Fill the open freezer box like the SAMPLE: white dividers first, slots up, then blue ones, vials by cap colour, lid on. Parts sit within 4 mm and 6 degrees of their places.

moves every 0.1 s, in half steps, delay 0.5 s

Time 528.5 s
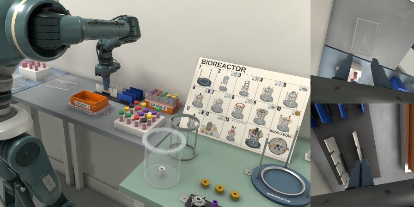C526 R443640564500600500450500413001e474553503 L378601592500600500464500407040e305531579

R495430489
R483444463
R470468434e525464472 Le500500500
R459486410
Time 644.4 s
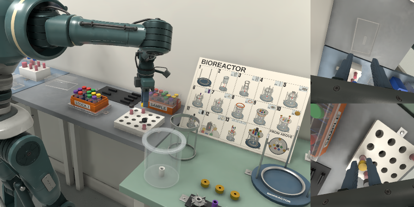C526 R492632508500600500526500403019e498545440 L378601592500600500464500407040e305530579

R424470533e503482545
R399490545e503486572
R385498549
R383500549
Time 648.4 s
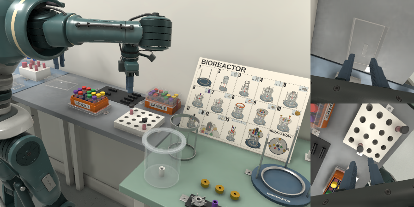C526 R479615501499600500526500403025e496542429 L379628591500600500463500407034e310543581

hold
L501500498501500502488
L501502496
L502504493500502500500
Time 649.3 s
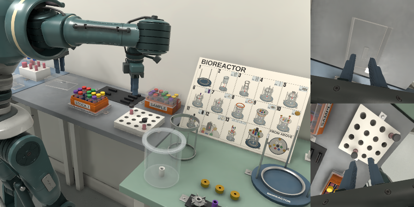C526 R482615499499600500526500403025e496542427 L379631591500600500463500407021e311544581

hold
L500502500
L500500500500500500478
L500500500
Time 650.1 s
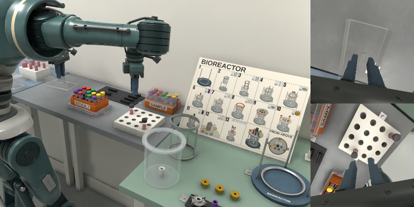C526 R481615499499600500526500403025e496542427 L380637589500600500462500407021e314546582

L500486500
L500466500
L500440500
L501420498
L507418489500502500500
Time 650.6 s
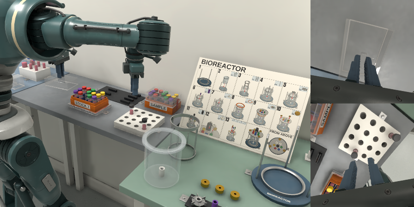C526 R481615499499600500526500403025e496542427 L380637589500600500462500407011e314546582

L517432480
L536458458500502500500e525472501
L556480435500504500500
L566494422500506500500
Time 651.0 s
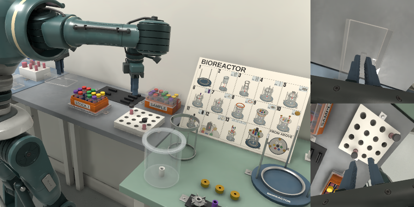C526 R481615499499600500526500403025e496542427 L380628589500600500462500407011e311541581

L570500421500506500500
L572502418500506500500
L572500418500504500500
L571500416500504500500
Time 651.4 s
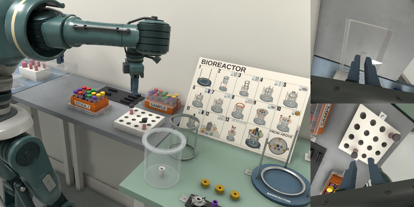C526 R481615499499600499526500403025e496543427 L385616582500600500461500408011e316535581

L571500416499506498500e590498479
L571500416499506498500
L571500416500504500500
L570500419500504500500
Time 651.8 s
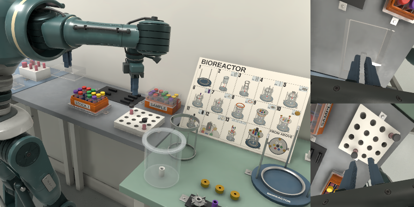C526 R481615499499600499526500403025e496543427 L401615565500600500457500410011e334536581

L567500424499506498500
L553500438
L538498453
L522498475500502500500
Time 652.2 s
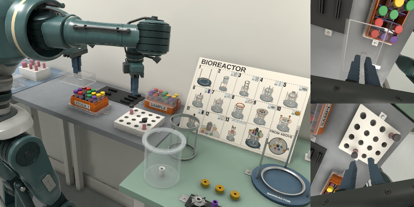C526 R481615499499600500526500403025e496542427 L416615546500600500453500412011e354536575

L508500491
hold
L500500500
hold
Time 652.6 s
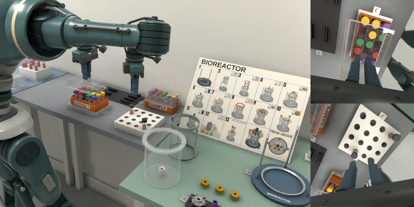C526 R482615499499600499526500403025e496542427 L429615531500600500451500413011e367538567

hold
L498506501498500501500
L494512502
L492522500494502500500
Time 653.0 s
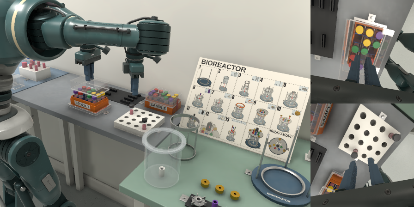C526 R481615499499600500526500403025e496542427 L431615528500600500450500413011e369538566

L494528500492502500500
L496528501494502500500
L498522501
L499514498
L501506496
L502502493
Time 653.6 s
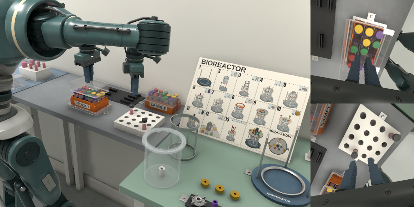C526 R481615499499600500526500403025e496542427 L430619528500600497449497414011e367542567

L502500491
hold
L499500498
L499504498504500501500
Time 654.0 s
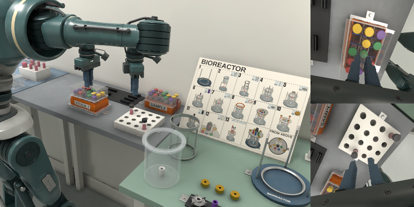C526 R481615499499600500526500403025e496542427 L429623528500600495449496414011e367544567

L499508498508500500500
L501506498
L501504498502500499500
L501504502
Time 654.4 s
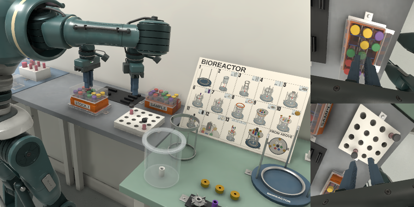C526 R481615499499600500526500403025e496542427 L429623527500600495449496414011e368544567

L499502504
hold
hold
hold
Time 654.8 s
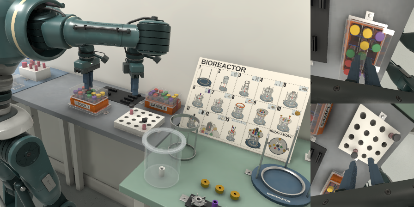C526 R481615499499600500526500403025e496542427 L429624527500600499449499414011e370544566

L499504502
L499510502
L500516500
L500518500
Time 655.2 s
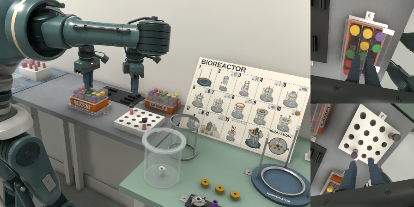C526 R481615499499600500526500403025e496542427 L429624527500600499449499414011e369544566

L500520500
L498522501
L498526501
L498532501
L498536501
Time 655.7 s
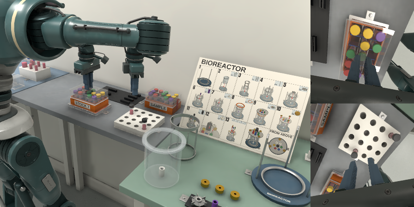C526 R481615499499600500526500403025e496542427 L429626527500600499449499414011e369545566

L498538501
hold
hold
hold
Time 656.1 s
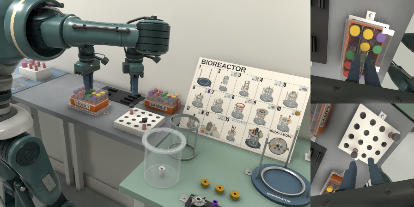C526 R481615499499600500526500403025e496542427 L429626527500600500449500414011e370545566

hold
L501510502
L498516501
L498512501
L498508501501500502511
L498506501
hold
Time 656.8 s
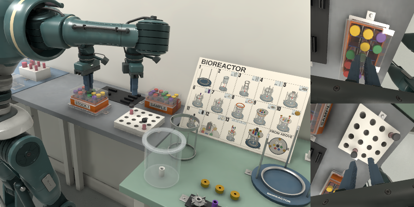C526 R481615499499600500526500403025e496543427 L429626527500600500449500414011e370545566

hold
L499498498
L500488500
L500470500500500500528
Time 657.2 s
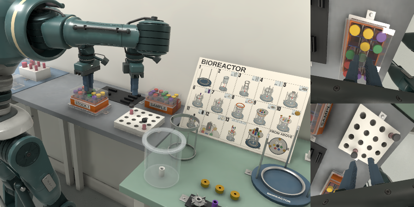C526 R482615499499600499526500403025e496543427 L429627527499600500449500414022e370545566

L497438503
L487414506
L459416523
L430432540
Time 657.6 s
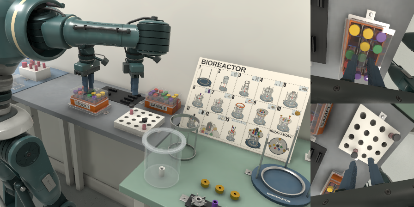C526 R482615499499600500526500403025e496542427 L429625527499600500449500414022e370544566

L410460550
L403484554
L400496557
L400500557
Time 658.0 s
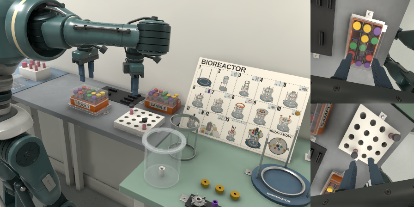C526 R482615499499600500526500403025e496542427 L423608531500600500449500414050e364535569

L405502553498500501500e388492517
L416502546e400492507
L443500532e432498502
L468500518e463504501
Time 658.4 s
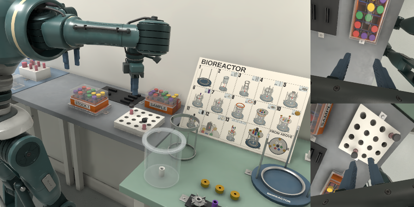C526 R481615499499600500526500403025e496542427 L405604541500600500449500414050e342531578

L486502508
hold
hold
hold
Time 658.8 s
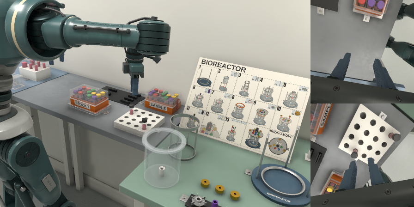C526 R481615499499600500526500403025e496543427 L387604552500600499449499414050e320530581

hold
hold
hold
hold
